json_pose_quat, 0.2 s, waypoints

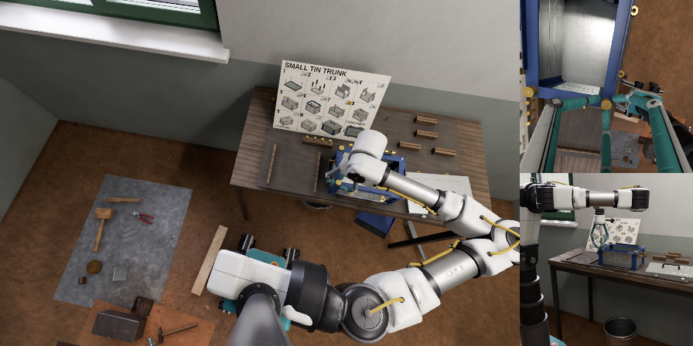R 429 -182 137, 0 0 -100, -97 26 0, 26, tips 0 -19 199, 17 10 200, -17 9 199. Base. Camera 42 8 1053, 34 11 -93, 29 -96 0
{"arm": {"position": [0.429, -0.182, 0.137], "rotation": [0.001, 0.610, -0.792, -0.001], "gripper": 0.026, "thumb": [0.000, -0.019, 0.199], "index": [0.017, 0.010, 0.200], "middle": [-0.017, 0.009, 0.199]}, "base": [0.000, 0.000, 0.000]}

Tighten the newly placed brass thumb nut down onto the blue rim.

{"arm": {"rotation": [0.001, 0.818, -0.576, -0.001]}}
